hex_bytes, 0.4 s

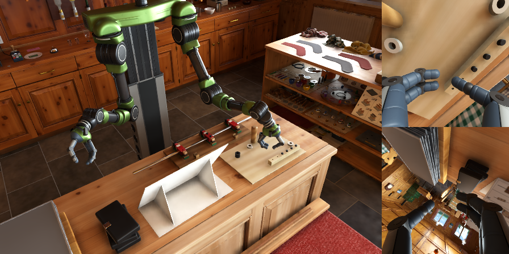R -508 821 947, 16 55 -82, 61 60 52, 41, tips 0 -30 145, 12 29 147, -12 29 147. L 364 1033 1222, 3 100 -3, 92 -4 -39, 20, tips 0 19 130, 12 -18 130, -12 -18 130. Base. Camera 1967, -3 58 81, 100 6 0

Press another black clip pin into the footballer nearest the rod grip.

7FB8037FF800800800AC08008008008008008008008008008339D28B286D83584BD78800800800800800800800800800800800800
